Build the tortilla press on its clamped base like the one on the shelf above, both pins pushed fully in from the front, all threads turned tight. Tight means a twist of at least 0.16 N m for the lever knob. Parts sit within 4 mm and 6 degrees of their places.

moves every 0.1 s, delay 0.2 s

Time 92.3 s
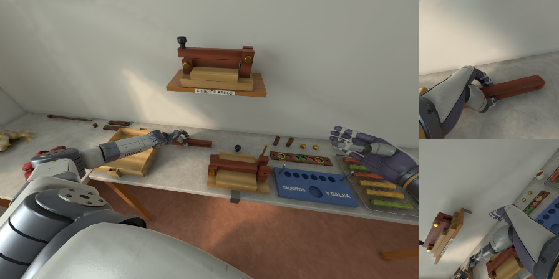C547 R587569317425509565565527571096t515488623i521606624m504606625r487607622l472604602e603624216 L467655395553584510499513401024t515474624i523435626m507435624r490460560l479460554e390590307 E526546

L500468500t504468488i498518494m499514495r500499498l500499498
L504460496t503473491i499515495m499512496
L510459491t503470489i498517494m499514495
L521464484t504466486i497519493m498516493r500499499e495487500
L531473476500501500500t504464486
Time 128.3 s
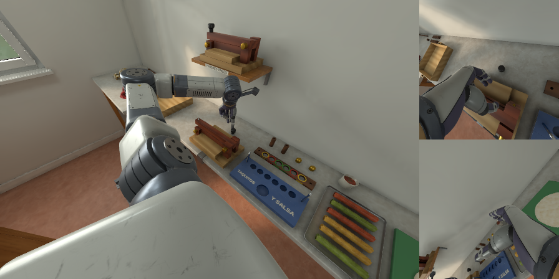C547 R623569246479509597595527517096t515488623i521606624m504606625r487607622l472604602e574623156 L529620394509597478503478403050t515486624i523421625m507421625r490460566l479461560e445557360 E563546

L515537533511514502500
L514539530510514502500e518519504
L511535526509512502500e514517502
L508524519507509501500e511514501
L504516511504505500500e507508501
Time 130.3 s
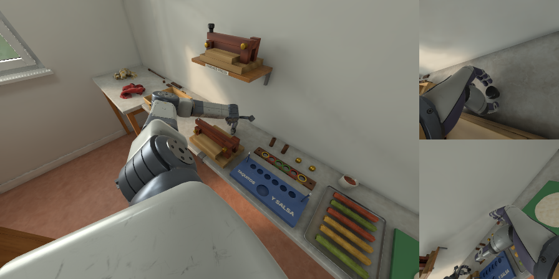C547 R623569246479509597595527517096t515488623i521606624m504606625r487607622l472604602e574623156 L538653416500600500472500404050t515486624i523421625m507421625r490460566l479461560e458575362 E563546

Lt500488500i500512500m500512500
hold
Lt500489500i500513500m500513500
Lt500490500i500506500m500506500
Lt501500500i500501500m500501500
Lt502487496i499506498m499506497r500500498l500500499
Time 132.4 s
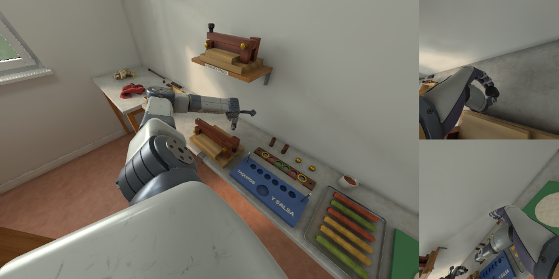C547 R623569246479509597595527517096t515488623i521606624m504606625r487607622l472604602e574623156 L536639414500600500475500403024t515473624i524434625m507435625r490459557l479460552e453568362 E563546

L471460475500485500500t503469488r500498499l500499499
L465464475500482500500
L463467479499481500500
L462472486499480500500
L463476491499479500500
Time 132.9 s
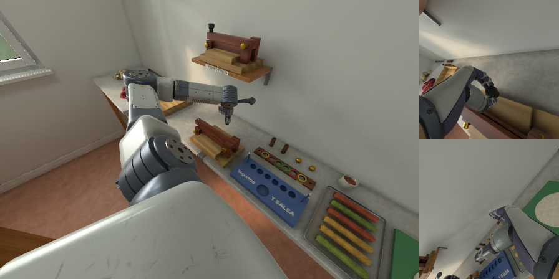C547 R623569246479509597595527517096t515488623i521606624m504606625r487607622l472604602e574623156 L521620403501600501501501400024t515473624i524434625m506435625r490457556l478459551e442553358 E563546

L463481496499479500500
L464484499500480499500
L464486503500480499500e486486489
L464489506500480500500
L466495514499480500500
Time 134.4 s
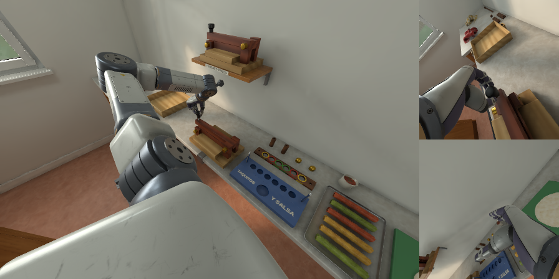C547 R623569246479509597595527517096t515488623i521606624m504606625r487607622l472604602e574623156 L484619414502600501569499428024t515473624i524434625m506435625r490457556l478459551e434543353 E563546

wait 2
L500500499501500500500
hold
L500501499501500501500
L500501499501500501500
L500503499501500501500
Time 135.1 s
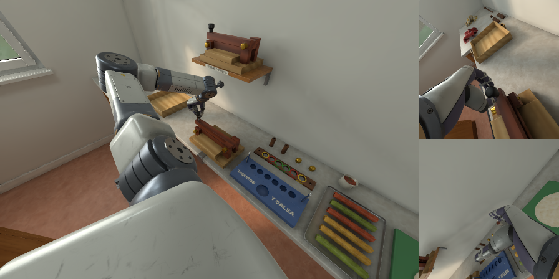C547 R623569246479509597595527517096t515488623i521606624m504606625r487607622l472604602e574623156 L484620414502600502569500428024t515473624i524434625m506435625r490457556l478459551e434543353 E563546

L499504499501500500500
L500505499501500500500
L500506499
L500506500
L500504500
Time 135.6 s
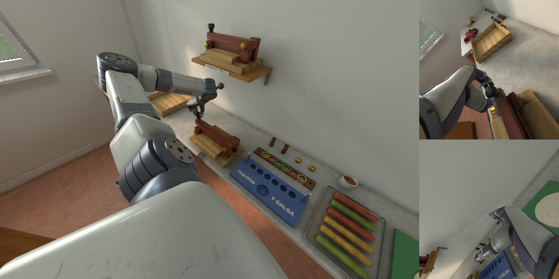C547 R623569246479509597595527517096t515488623i521606624m504606625r487607622l472604602e574623156 L484621414501600504569502428024t515473624i524434625m506435625r490457556l478459551e434543353 E563546

L500502500
hold
Lt502470489m499515494
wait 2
L500501500500504500500t501484495i499509497m500508497
L500501500500509500500t501500500i501500500m501500500
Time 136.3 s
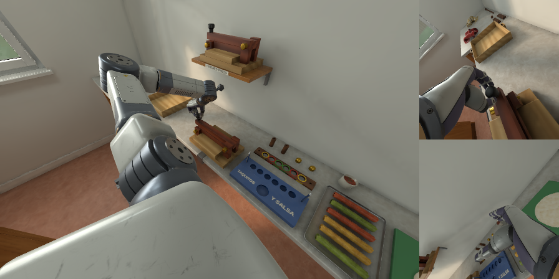C547 R623569246479509597595527517096t515488623i521606624m504606625r487607622l472604602e574623156 L484623414501600504569502428024t515473624i524434625m506435625r490457556l478459551e434544353 E563546

L500501500500521500500i500499500
L500501500500532500500t500499500i500501500
L500501500500543500500t499495499i499503499m500502499r500503510l501502509
L500501500500549500500t500488498i499506499m500505499r500503508l501502507
L499501500500552500500t501481495i498510497m500508497r500501503l501500503
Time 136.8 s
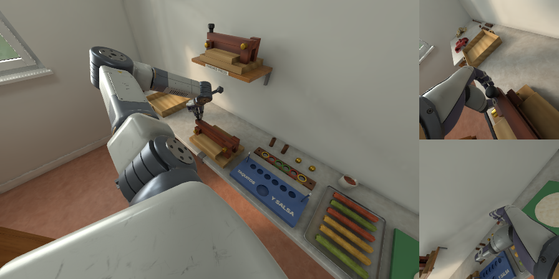C547 R623569246479509597595527517096t515488623i521606624m504606625r487607622l472604602e574623156 L484623414502600503542502409027t516475624i524432626m506434625r490457556l478459551e430536349 E563546

L499501499500551499500t501477493i498512496m499511496r500500497l501500498
L499501500500538499500t501480494i498512497m499510496l501500498
L500500500500524499500r500500497l500500498
L500500501500515500500t500481495l500500498
L500501500500512500500t500482495i499511497m500509497r500499497l500500498
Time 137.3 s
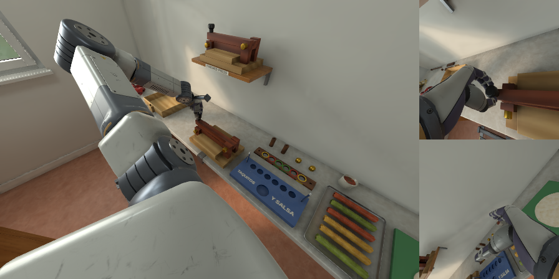C547 R623569246479509597595527517096t515488623i521606624m504606625r487607622l472604602e574623156 L484623414504600500467502406024t516473624i524432625m505434625r490460560l479460555e429524343 E563546

L499500501500511500500t500483495i499510497m501508497l500499498e506495502
L499500501500512500500t499484496m501507498r500499498
L499500501500513500500t499490498i499506499m500504499l500499499
L500500501500513500500r500499499l500499499
L500501500500515500500t499490498e478529494
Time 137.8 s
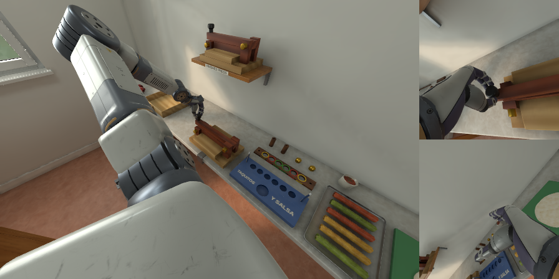C547 R623569246479509597595527517096t515488623i521606624m504606625r487607622l472604602e574623156 L483623414504600500448502415025t516473624i524433625m506434625r490458557l478459552e428524343 E563546

L500501500500520500500t499491498i499506499r500499499e482530496
L500501500500525500500t499492498i499505499m500504499
L500501500500527500500
L500501500500531500500r499500500
L500501501500541500500
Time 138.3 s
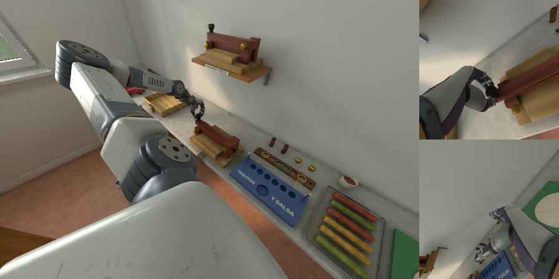C547 R623569246479509597595527517096t515488623i521606624m504606625r487607622l472604602e574623156 L483623414504600498427502432026t515474624i524432626m506434625r490457556l478458551e421537341 E563546

L501501501500550500500t499491498i500506498
L501501502501554500500t499490497
L501501502501552500500
L501501501500547500500t500488497i499507498m500505498
L501500501500538501500t500485496i498508498m500507497
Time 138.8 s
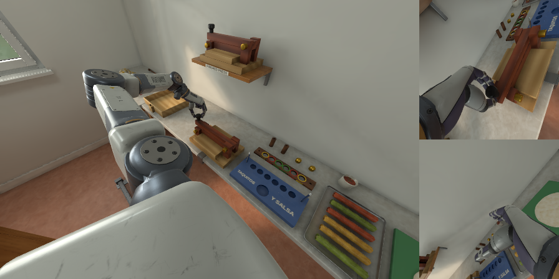C547 R623569246479509597595527517096t515488623i521606624m504606625r487607622l472604602e574623156 L484623414502600497400502505025t515474624i524433625m506434625r489457556l478458551e430554351 E563546

L500500500500525501500t500483496i498509498m500508497r500499500
L499500500500512501500t500490498i499505499m500505499
L499500499500501501500t500498500i500501500m500501500r500501500
L498501499500490500500t500502500i501498500m500498500r500501500
L499501499500476500500t500504500i501496500m500496500
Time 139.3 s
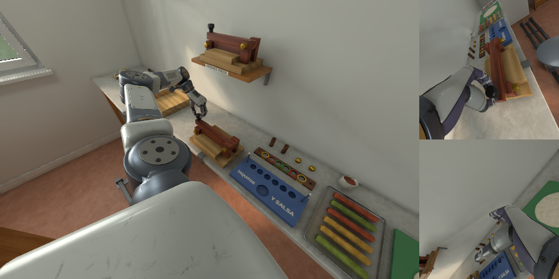C547 R623569246479509597595527517096t515488623i521606624m504606625r487607622l472604602e574623156 L484623414500600496413502550025t515474624i524433626m506434625r490457556l478458551e440556358 E563546

L499501499500463500500t501508500i500492500m500490500r500500501l500501501
L499500499500451500500t501508500m500491500r500502503l500500503
L499499499500445500500t500504500r500501506l500501503
L499499499500445500500m501499500r500501504l501503504
L500499499501450500500l501502504e482467479
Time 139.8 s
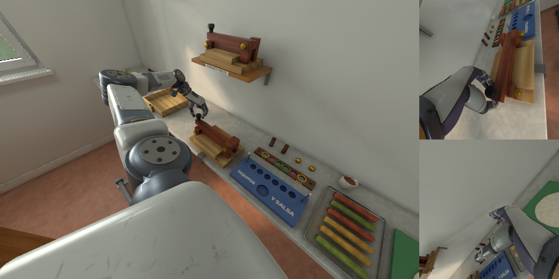C547 R623569246479509597595527517096t515488623i521606624m504606625r487607622l472604602e574623156 L484624414501600496400501497043t515482624i524424626m506424626r490459558l478459553e424551347 E563546

L501499499501461499500r500500502l501500502
L502499499501473499500l501500502
L501500500500480499500r500500502
L500500500500482500500r500500502l500500502
L500500500500483500500r500500502e513476503
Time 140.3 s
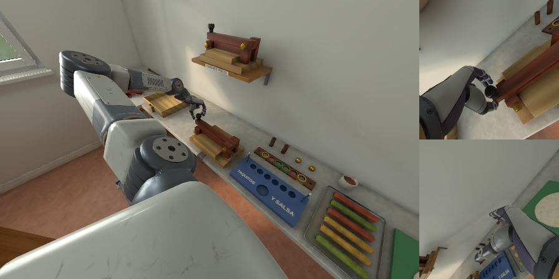C547 R623569246479509597595527517096t515488623i521606624m504606625r487607622l472604602e574623156 L483623414503600499423502437044t515483624i524424626m507424626r490460563l479461557e420538341 E563546

L500500500500483500500r500500502e516475504
L501500500500483500500e522472506
L500500500500484500500e524472506
L502501499500486499500
L501500499500486499500
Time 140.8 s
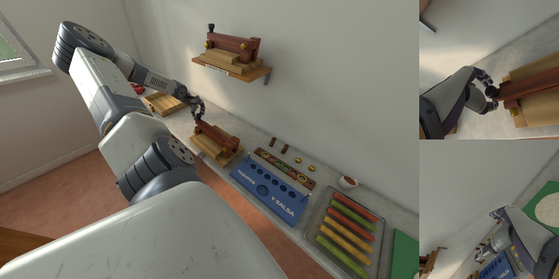C547 R623569246480509597595527517096t515488623i521606624m504606625r487607622l472604602e574623156 L483623414503600500445502417044t515483624i524424626m507424626r490460566l478461559e428526343 E563546

L500499500500486500500
L499500501500486500500
L499500501500486500500
L501501500500487500500
L501500500500487500500
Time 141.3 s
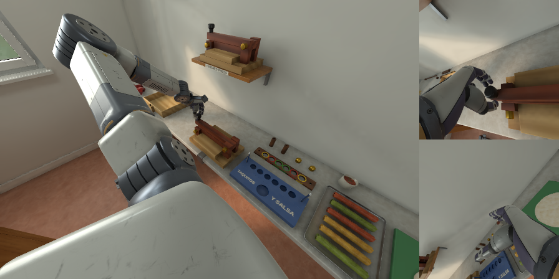C547 R623569246479509597595527517096t515488623i521606624m504606625r487607622l472604602e574623156 L484623414504600501466502406044t515483624i524424626m507424626r490460566l478461559e428525343 E563546

L500500500500487500500
L500500500500475500500
L501501500500458500500t500499500i499502500m500502500
L502500500500450500500t500489500i499506500m500511500
L502500500500454501500i500506500m500507500
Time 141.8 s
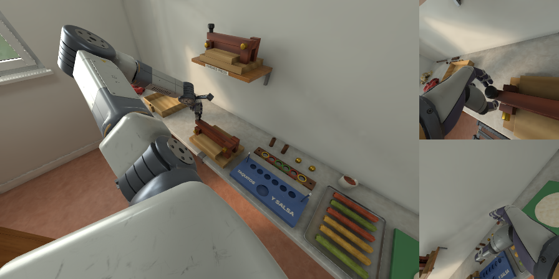C547 R623569246479509597595527517096t515488623i521606624m504606625r487607622l472604602e574623156 L484623414504600502500502400044t515483624i524424626m507424626r490460566l478461559e428532346 E563546

L501500500499466501500t500495500i500506500m500506500
L500500500499478500500t500501500i500506500m500501500
L500500499500491500500t502489497i499506498m499508497r500500499l500500499
L500501499500502500500t503476493i499509497m499513495r500500497l501500497
L500501499500515500500t503476492
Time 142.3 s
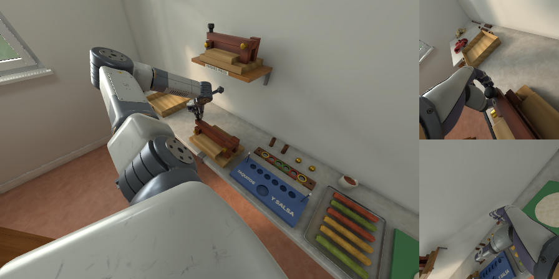C547 R623569246479509597595527517096t515488623i521606624m504606625r487607622l472604602e574623156 L484623414502600504557502418028t514475625i524433626m507431626r490460566l478461559e432541352 E563546

L499500500500527500500t502483495i499506498m500509496r500500497l501499497
L499500500500541500500t501485496m500509497r500500497
L499500500500552500500t500484495l500500498
L498500500500547500500t499482494i499508498m500510496r500500497l500500498
L498500500500531500500t499480494i499509498m500511496l500500498
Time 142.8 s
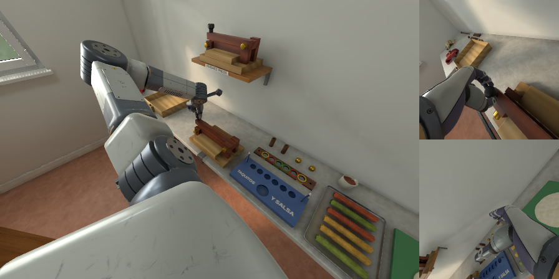C547 R623569246479509597595527517096t515488623i521606624m504606625r487607622l472604602e574623156 L484623414503600502518502402025t517473624i523433625m506432625r490460561l479460555e428532346 E563546

L500500501500517500500t499479493m500512496r500499497l500499498
L501500501500513500500t499482495i499508498m500510497l500499498
L500500501500512500500t499486496i499505498m500508497r500499498
L499500500500512499500t499487496r500499499l500499499
L499500500500512499500i500505499r500499499
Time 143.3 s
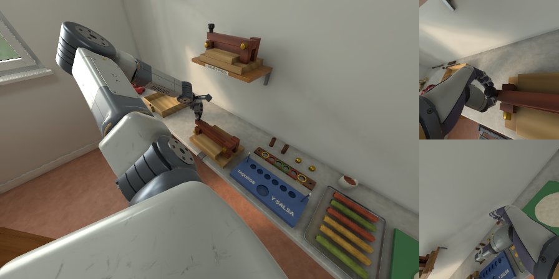C547 R623569246479509597595527517096t515488623i521606624m504606625r487607622l472604602e574623156 L484623414503600501473502404025t516472624i523433625m506432625r490459557l478459552e428526343 E563546

L499500500500512500500t498487496r500499499
L500501500500512500500t499484496i499506499m500509497r499499499
L500500500500512500500m500510497
L498500501501512500500
L499500502501513500500t499485496
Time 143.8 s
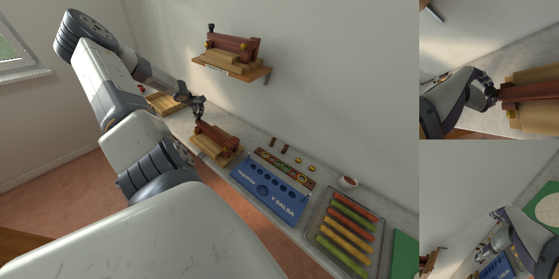C547 R623569246479509597595527517096t515488623i521606624m504606625r487607622l472604602e574623156 L484623414504600500454502411025t515473624i523433625m506432625r490458556l478458551e433520344 E563546

L500500500500514500500t498486496m500509497e471532492
L500500500499515500500t498487496i500505499
L500501500500515500500m500508497e485524496
L501500500500515500500t498488497
L500500500500514501500i499504499
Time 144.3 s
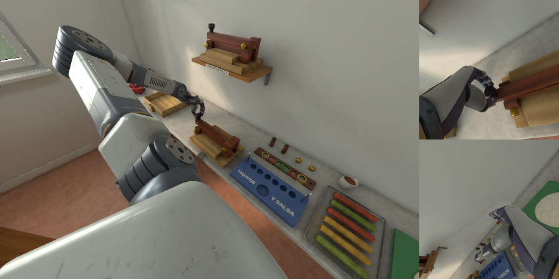C547 R623568246479509597595527517096t515488623i521606624m504606625r487607622l472604602e574623156 L484623414504600499438502422025t515473624i523433625m506432625r489457556l478458551e424530342 E563546

L500500500500514500500
L499501500500516500500t500488497
L499501500500527500500
L500501501500540501500
L500501502500550500500t500486496
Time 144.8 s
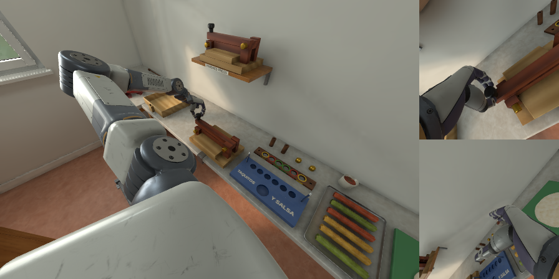C547 R623568246479509597595527517096t515488623i521606624m504606625r487607622l472604602e574623156 L484623414504600498420502440025t514473624i523433625m506432625r489457556l478458551e420541341 E563546

L500501502500556500500t500485496i499505499m500509497
L501500501500555500500t500483495i499506498m500510497
L501500501500548500500t500481494i499508498m500511496
L501500500500535500500
L500500499500523500500i499507498
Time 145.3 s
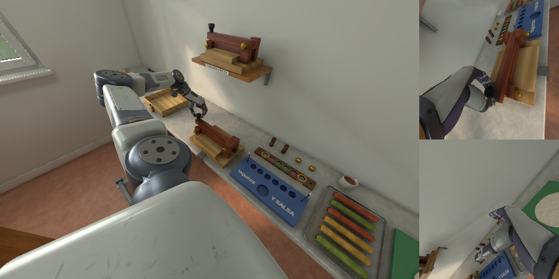C547 R623568246479509597595527517096t515488623i521606624m504606625r487607622l472604602e574623156 L484623414502600496401502517025t515473624i523433625m506432625r489457556l478458551e431554352 E563546

L499500499500512501500t500485496i499505499m499510497
L499500500500505501500t499488497i500504499m500508497
Lm500508497
hold
Li499504499
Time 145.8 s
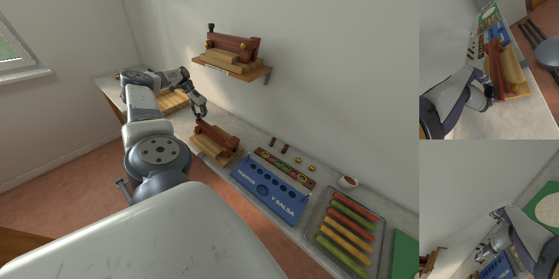C547 R623568246479509597595527517096t515488623i521606624m504606625r487607622l472604602e574623156 L484623414500600496414502551025t514473624i524433625m506432625r489457556l478458551e441556358 E563546

Lt500491498i499503499m500506498
L500500500500496500500t500497500i500501500m500502500
L500500500500491500500t500501500i500499500m500499500
L499500499500480500500t500503500i500497500m500497500
L499501499500468500500t500505500i500495500m500495500
L499501499500455500500t501509500i500491500m500493500r500500503l501502502
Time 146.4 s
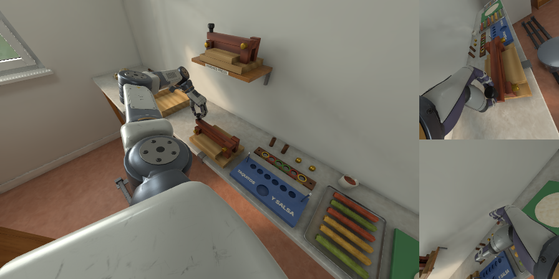C547 R623569246479509597595527517096t515488623i521606624m504606625r487607622l472604602e574623156 L484623414500600496408502540029t514475624i524432625m507430626r489457556l478458551e437555356 E563546

L499500499500446500500t501506500i500494500r500501504l501503503
L499499498501444500500m500498499r500502507l501502506e465472470
L500499498501448500500r500500504
L501499499501457499500r500499503l500500503
L501500500501469499500r500500502l500500502
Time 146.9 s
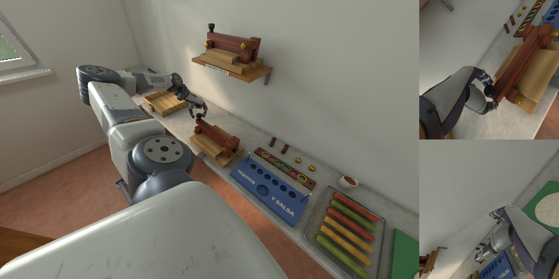C547 R623569246479509597595527517096t515488623i521606624m504606625r487607622l472604602e574623156 L484624414502600497409501458043t515482624i524424625m507424625r490459563l479461557e421545343 E563546

L501500500500479499500
L500500500500483500500l501500502
L500500500500483500500r500501501e511478502
L500500500500483500500
L500500500500483500500r500501501e522472506
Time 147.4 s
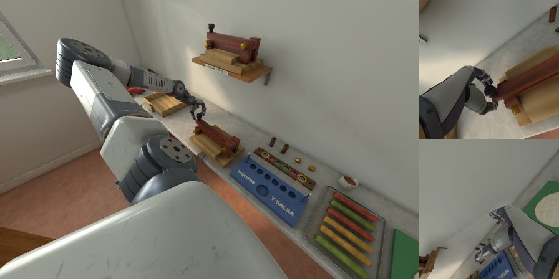C547 R623569246479509597595527517096t515488623i521606624m504606625r487607622l472604602e574623156 L484623414503600499434502425044t515483624i524424625m507424625r490459565l479461560e423532342 E563546

L500500500500484500500e526470507
L502500499500485499500
L501500499499487499500
L500500500500487500500
L500500501500487500500
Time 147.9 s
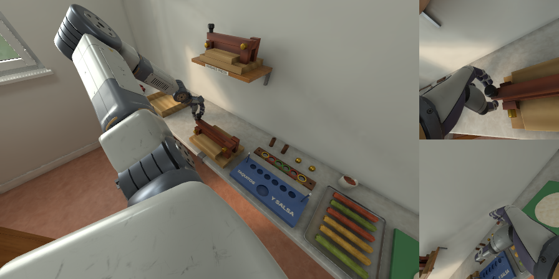C547 R623569246480509597595527517096t515488623i521606624m504606625r487607622l472604602e574623156 L484623414504600500453502412044t515483624i524424625m507424625r490460566l479461560e432521344 E563546

L500500501500487500500
L500500501500488500500
L501501500500488500500
L501501499500488500500
L500500500500487500500
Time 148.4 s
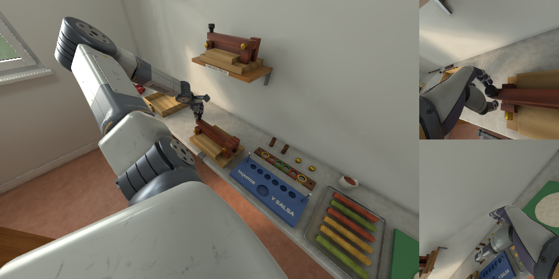C547 R623569246479509597595527517096t515488623i521606624m504606625r487607622l472604602e574623156 L484623414504600501475502403044t515483624i524424625m507424625r490460566l479461560e428527343 E563546

L500499500500476500500
L501500500500458500500t500499500i500501500e508517513
L502500500500450500500t500489500i500510500m500511500
L501501500500454501500t501490499i499504500m499504500r500500499l500500499
L501500500500466501500t500496500i500503500m500503500r500500501l500500499
